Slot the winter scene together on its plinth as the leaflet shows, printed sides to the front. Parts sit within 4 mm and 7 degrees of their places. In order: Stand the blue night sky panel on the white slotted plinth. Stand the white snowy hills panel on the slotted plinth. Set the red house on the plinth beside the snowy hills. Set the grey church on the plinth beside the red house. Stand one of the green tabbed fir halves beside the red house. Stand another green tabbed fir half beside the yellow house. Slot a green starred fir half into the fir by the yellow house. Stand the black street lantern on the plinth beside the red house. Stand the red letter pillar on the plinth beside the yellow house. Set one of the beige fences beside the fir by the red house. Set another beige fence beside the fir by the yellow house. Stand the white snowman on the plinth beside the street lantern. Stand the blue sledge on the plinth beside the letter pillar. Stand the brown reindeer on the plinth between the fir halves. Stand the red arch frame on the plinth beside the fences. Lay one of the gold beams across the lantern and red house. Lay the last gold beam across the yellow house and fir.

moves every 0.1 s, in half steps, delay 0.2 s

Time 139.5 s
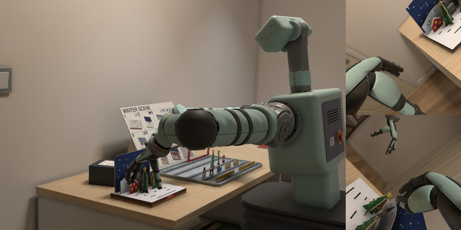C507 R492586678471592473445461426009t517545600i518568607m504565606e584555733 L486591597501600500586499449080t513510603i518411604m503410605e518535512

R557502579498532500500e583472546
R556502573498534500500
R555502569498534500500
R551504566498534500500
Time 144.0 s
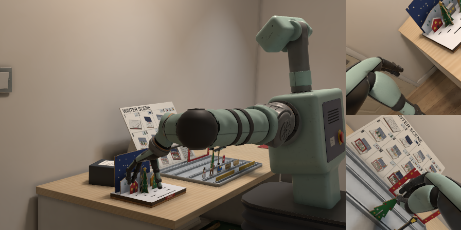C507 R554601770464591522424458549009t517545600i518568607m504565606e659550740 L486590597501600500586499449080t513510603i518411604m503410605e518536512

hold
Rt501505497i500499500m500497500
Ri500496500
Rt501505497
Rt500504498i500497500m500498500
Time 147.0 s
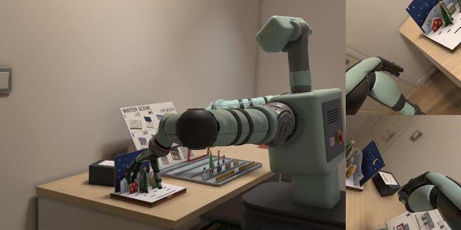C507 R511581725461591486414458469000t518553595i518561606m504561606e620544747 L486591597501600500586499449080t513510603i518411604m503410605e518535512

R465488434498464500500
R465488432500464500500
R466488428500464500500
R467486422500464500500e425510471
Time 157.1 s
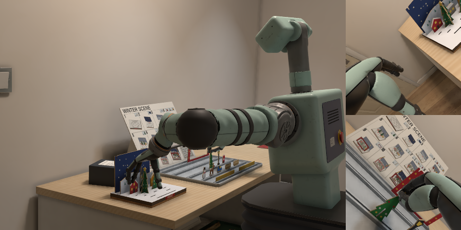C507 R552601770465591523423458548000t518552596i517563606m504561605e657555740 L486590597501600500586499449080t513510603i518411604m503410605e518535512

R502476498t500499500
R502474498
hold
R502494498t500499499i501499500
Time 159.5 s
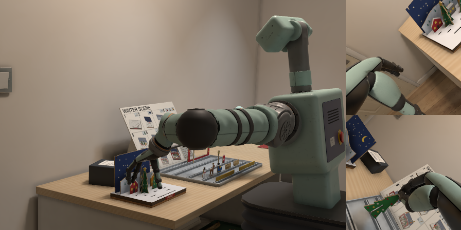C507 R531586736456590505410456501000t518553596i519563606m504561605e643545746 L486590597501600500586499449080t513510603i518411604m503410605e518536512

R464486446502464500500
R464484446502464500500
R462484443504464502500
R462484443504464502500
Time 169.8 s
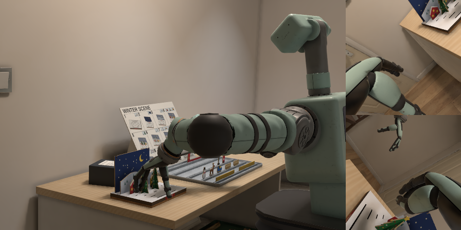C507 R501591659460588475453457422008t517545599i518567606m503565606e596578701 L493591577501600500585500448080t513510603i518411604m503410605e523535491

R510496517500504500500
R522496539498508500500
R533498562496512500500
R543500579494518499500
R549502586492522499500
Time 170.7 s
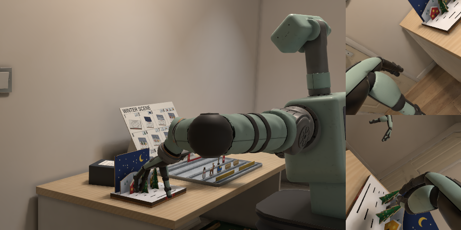C507 R513591684456587479438453437008t517545599i518567606m503565606e618579711 L493591577501600500585500447080t513510603i518411604m503410605e524535491

R547500586490532499500
R547502582490534497500
R545502580490534497500
R544500577490534499500e548498501
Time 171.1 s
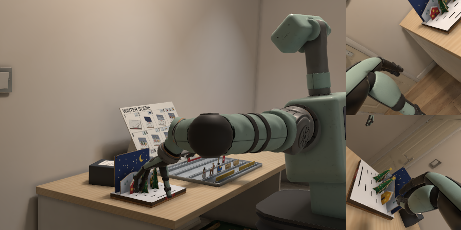C507 R523592703453587484424451458008t517545599i518567606m503565606e633579714 L493591577501600500585500447080t513510603i518411604m503410605e524535491

R542500575492534499500
R540500575492534497500
R540500575490532497500
R542500575490532497500
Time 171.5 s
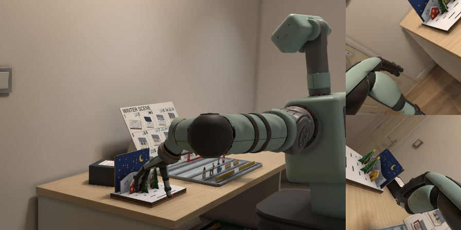C507 R532593721451586490415450483008t517545599i518567606m503565606e644577714 L493591577501600500585500447080t513510603i518411604m503410605e523535491

R542500575490534497500
R540500577490534499500
R541500579492534499500
R543500581492534497500
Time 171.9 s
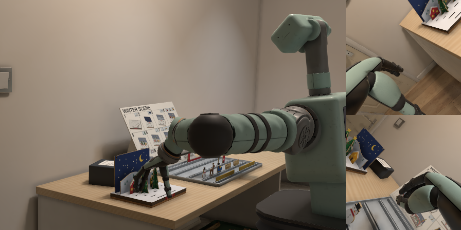C507 R541593738451587495413451509008t517545599i518567606m503565606e652573715 L493591577501600500585500447080t513510603i518411604m503410605e523535491

R541500583492532497500
R541498585492530497500
R541498585492530497500
R543500585494528499500
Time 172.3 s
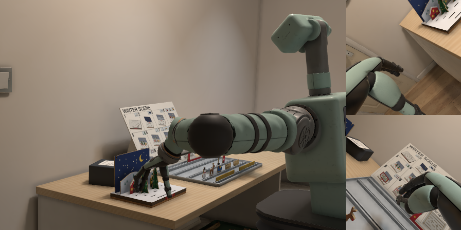C507 R550594757452587501418454533008t517545599i518567606m503565606e655570716 L493591577501600500585500448080t513510603i518411604m503410605e523535491

R541500583494524499500
R536502575496520498500
R529506562496514498500
R522514541498510498500
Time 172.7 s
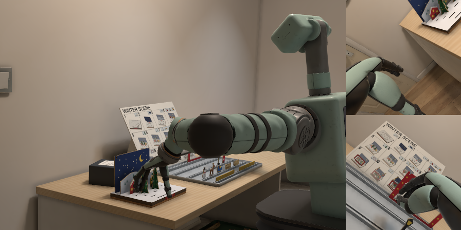C507 R558594774453588505425457550008t517545599i518567606m503565606e655568717 L493591577501600500585500448080t513510603i518411604m503410605e523535491

R512518521
R505510507
hold
hold
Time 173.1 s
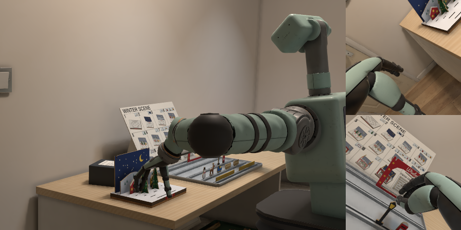C507 R563598784454589506428459556008t517545599i518567606m503565606e651569717 L493591577501600500585500448080t513510603i518411604m503410605e523535491

R500496498
hold
R498498500
R494502499500498502500
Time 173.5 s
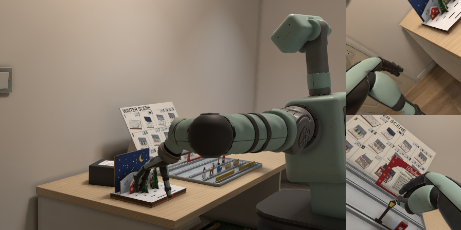C507 R563598784454589507428459556008t517545599i518567606m503565606e651569717 L493591577501600500585500448080t513510603i518411604m503410605e523535491

R494504499
R498504500
R502508498
R502518498
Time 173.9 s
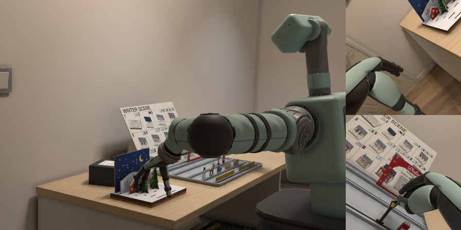C507 R561600785454588506428458555008t517545599i518567606m503565606e649570717 L493591577501600500585499448080t513510603i518411604m503410605e523535491

R502524498
R502526498
R500520498
hold
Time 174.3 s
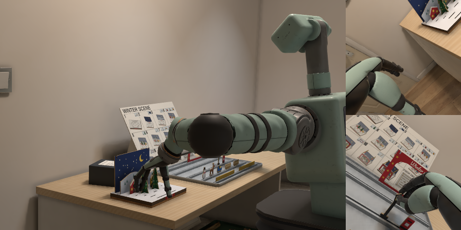C507 R562605784454588506428458555008t517545599i518567606m503565606e648574716 L493591577501600500585500448080t513510603i518411604m503410605e523535491

hold
hold
hold
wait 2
R500496496
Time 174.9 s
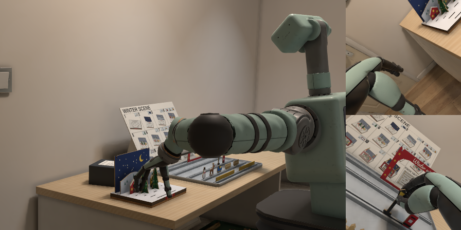C507 R562606785454588506428458555008t517545599i518567606m503565606e647574715 L493591577501600500585500448080t513510603i518411604m503410605e523535491

hold
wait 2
Rt501506497i500496500m500497500
hold
Rt501505497
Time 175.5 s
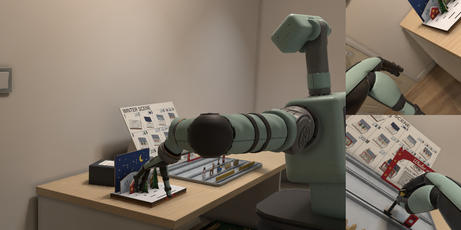C507 R562606784454588506428458555007t517546599i518566606m503565606e648574715 L493591577501600500585500448080t513510603i518411604m503410605e523535491

Rt501503498i500498500m500498500
Rt500503498
Rt501503498i501498500
Rt501503498
Rt501503498
Rt501503498
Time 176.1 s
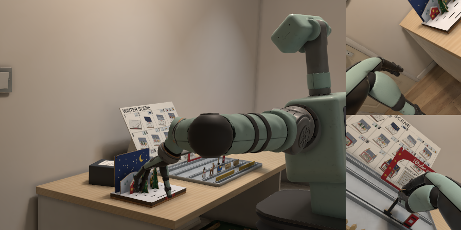C507 R562606784454588506428458555000t518551596i518563607m504561606e648574715 L493591577501600500585500448080t513510603i518411604m503410605e523535491

hold
hold
R502476498
R500454496
R497440492
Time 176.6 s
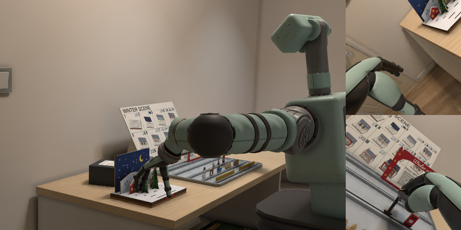C507 R562606784454588506428458555000t519552596i519563607m504561606e648573716 L493591577501600500585499448080t513510603i518411604m503410605e523535491

R492438481t499500500
R478450459t499499501
R465462438t499498501
R454472422t500498501
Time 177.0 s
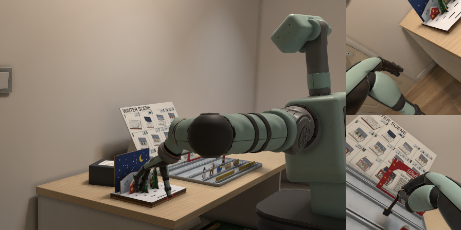C507 R560594781454588506428458556000t519552595i519563607m504561606e652566718 L493591577501600500585500448080t513510603i518411604m503410605e523535491

R450478412e496508498
R446480409e485524494
R446480409t500501499i500499500e474528495
R448478410t500502499e468530494
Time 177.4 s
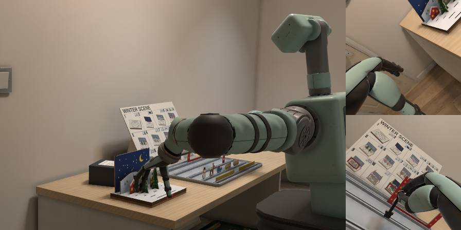C507 R549589764454589507428458555000t518550597i519562607m504561606e653567718 L493591577501600500585499448080t513510603i518411604m503410605e523535491

R450478412
R448480412t500503499i500499500
R448480412t500503498
R448478412
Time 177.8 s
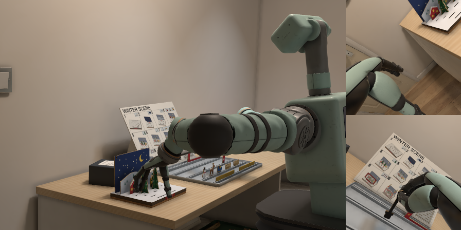C507 R538585745454588507428458556000t518551596i519562607m504561606e644574716 L493591577501600500585499448080t513510603i518411604m503410605e523535491

R448480410
R448480410
R448480412t500501499
R450480412t500500499
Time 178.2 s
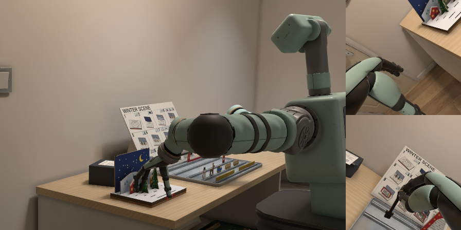C507 R525581725454588507428458556000t518553595i519562607m504561606e630579713 L493591577501600500585499448080t513510603i518411604m503410605e523535491

R450478412
R450478412
R450480412t500501500
R450480412t500502499
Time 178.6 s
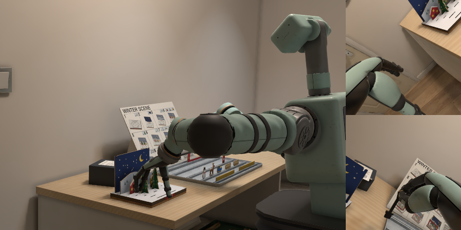C507 R515578708454588507428458556000t518552595i519562607m504561606e617582709 L493591577501600500585499448080t513510603i518411604m503410605e523535491

R448480412
R450480412e423492451
R450480412t500502499e427486449
R450482412e430484444
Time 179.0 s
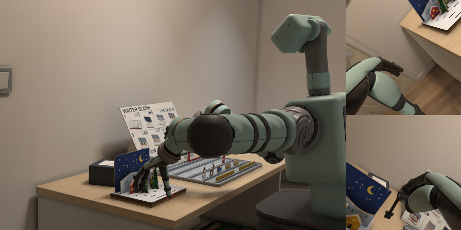C507 R502574686454589507428458555000t518553595i519562607m504561606e595583696 L493591577501600500585499448080t513510603i518411604m503410605e523535491

R450488412e436484440
R451502414e446482444
R453516416e452468462
R458530427e462460482
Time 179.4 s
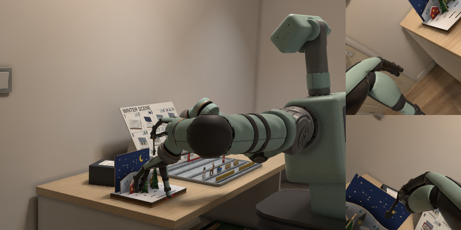C507 R490571666454589507428458555000t518553595i519562607m504561606e581579683 L493591577501600500585499448080t513510603i518411604m503410605e523535491

R466544442e474474481
R482560468e492500485
R494572485e507518493
R500576496e512524497
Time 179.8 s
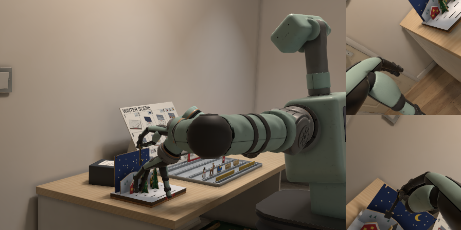C507 R480580651454588507428458555000t518553595i519562607m504561606e575575678 L493591577501600500585499448080t513510603i518411604m503410605e523535491

R504572500e514520498
R504556502e510516499
R504534502e506508499
R504518502e502504498
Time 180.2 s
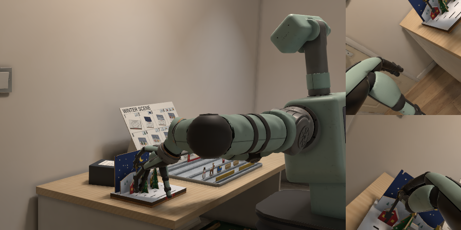C507 R480595650454588507428458555000t518553595i519562607m504561606e577579678 L493591577501600500585499448080t513510603i518411604m503410605e523535491

hold
hold
hold
hold
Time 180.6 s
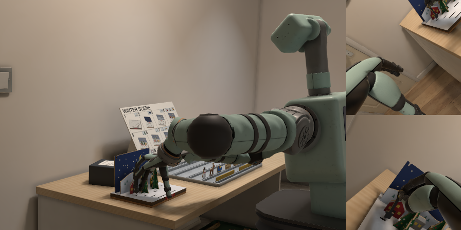C507 R480600650454588507428458555000t518553595i519562607m504561606e578580678 L493591577501600500585499448080t513510603i518411604m503410605e523535491

hold
R504496502
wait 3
R504496500496504502500
R504496500492508503500
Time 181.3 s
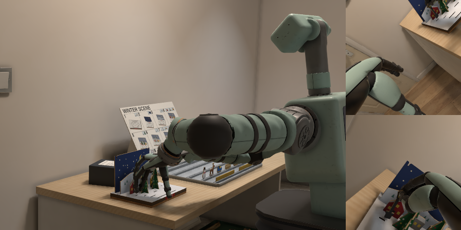C507 R480600650454588506428458555000t518553595i519562607m504561606e578580678 L493591577501600500585500448080t513510603i518411604m503410605e523535491

R504496500489508505500
R504498500491508505500
R502498500492506503500
R502496500494506503500
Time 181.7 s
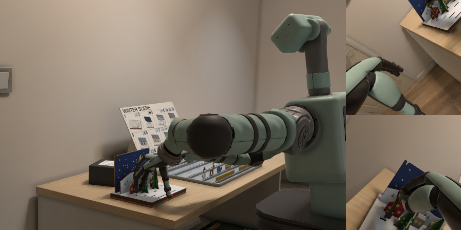C507 R480600650452588504432460561000t518553595i519562607m504561606e579582676 L493591577501600500585500448080t513510603i518411604m503410605e523535491

R504496500494506503500
R504498500494504501500
R504498500496504502500
R504496500496504502500
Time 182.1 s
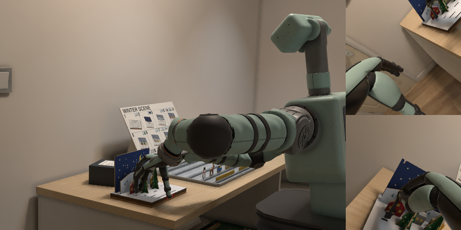C507 R480600650450587501435462566000t518553595i519562607m504561606e579583675 L493591577501600500585499448080t513510603i518411604m503410605e523535491

R502496500
hold
hold
R502498500
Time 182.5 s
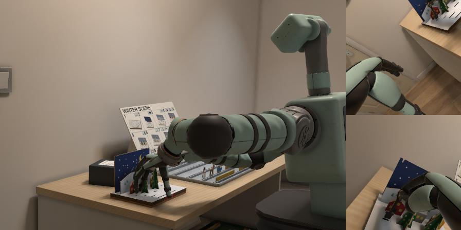C507 R480600650450587500437464569000t518553595i519562607m504561606e579583674 L493591577501600500585500448080t513510603i518411604m503410605e523535491

hold
R502500500
R502500500
R502502500
R502502500
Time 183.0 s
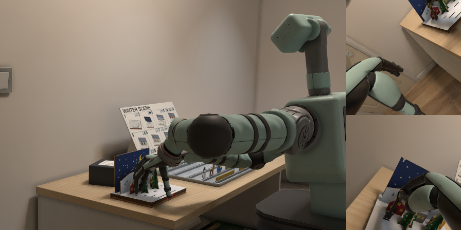C507 R480601650450587500437464569000t518553595i519562607m504561606e579583674 L493591577501600500585500448080t513510603i518411604m503410605e523535491

R504502500
R504502498
hold
R502498500
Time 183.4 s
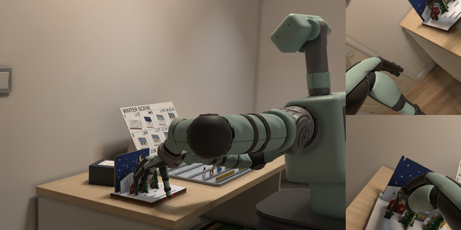C507 R480602650450587500437464569000t518553595i519562607m504561606e580584674 L493591577501600500585499448080t513510603i518411604m503410605e523535491

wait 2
R504502500498502500500
R504508500
R502508500
R502506500
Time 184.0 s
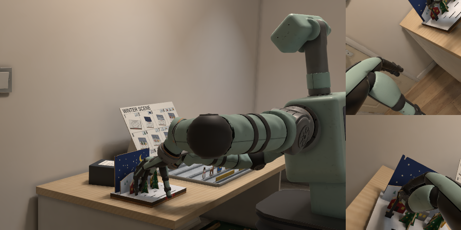C507 R480603650450587500437464569000t518553595i519562607m504561606e580584674 L493591577501600500585500448080t513510603i518411604m503410605e523535491

hold
hold
R504498502
hold
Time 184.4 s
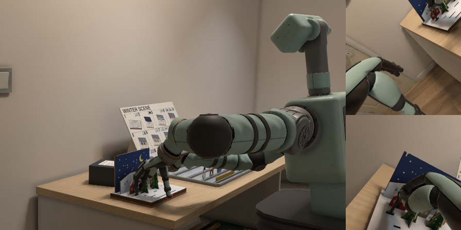C507 R480605650450587500437464569000t518553595i519563607m504561606e580585673 L493591577501600500585500448080t513510603i518411604m503410605e523535491

hold
hold
Rt501494504i499502500m500502500
hold
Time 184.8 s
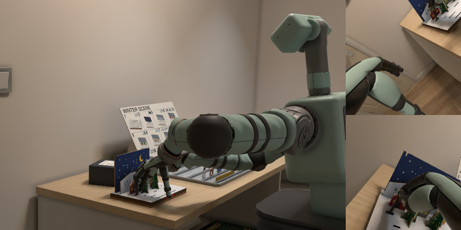C507 R480605650450587500438464569000t518553594i519563607m504561606e580585674 L493591577501600500585500448080t513510603i518411604m503410605e523535491

Rt501494504
Rt499494503i499502500m500502500
Rt498497502i500502500
Rt498499501m500502500
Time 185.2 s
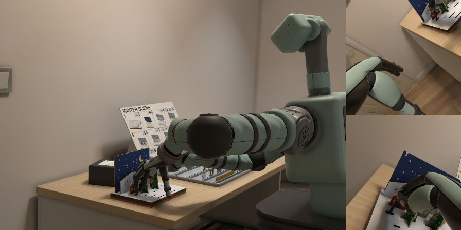C507 R480605650450587500437464569004t519548598i518564607m503563606e580585674 L493591577501600500585499448080t513510603i518411604m503410605e523535491

Rt499500500i500502500
hold
R502496500
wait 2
R504474500e493490505
R504452502e489484507
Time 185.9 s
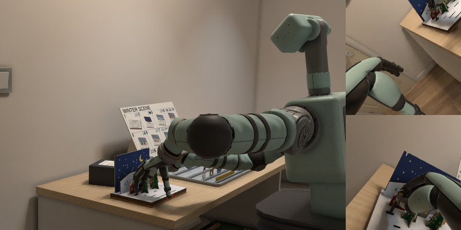C507 R480605650450587500437464569008t517545600i517567607m503565606e580585673 L493591577501600500585500448080t513510603i518411604m503410605e523535491

R503438508e489482509
R506432521e492482515
R512438550e504484535
R518448574502500500500e516484552
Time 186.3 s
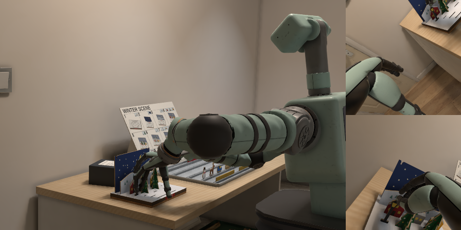C507 R480595651450587499437464569008t517545600i517567607m503566606e578581676 L493591577501600500585500448080t513510603i518411604m503410605e523535491

R524460591e525486561
R527466598502498500500e535486564
R529472600e539484565
R531476600502498498500e543482563
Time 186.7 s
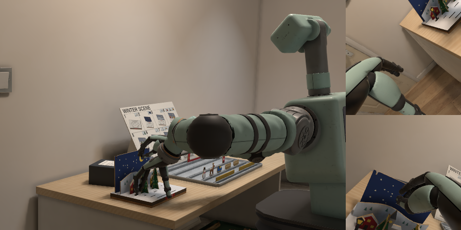C507 R484585668450587500437464569008t517545600i517567607m503566606e584578689 L493591577501600500585500447080t513510603i518411604m503410605e523535491

R535484601e548484560
R537492601502498500500e554484556
R541500599504498500500e558486553
R543506598504498498500e561486547
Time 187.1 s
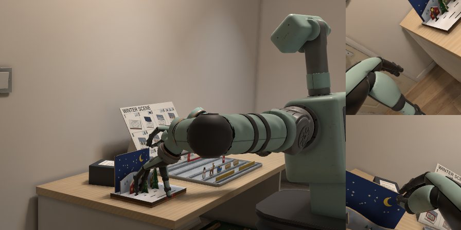C507 R490581688451587501436463567008t517545600i517567607m503566606e592576700 L493591577501600500585500447080t513510603i518411604m503410605e524535491

R545508596e562484543
R547512596502498498500
R550514594504498498500
R552516592504498500500
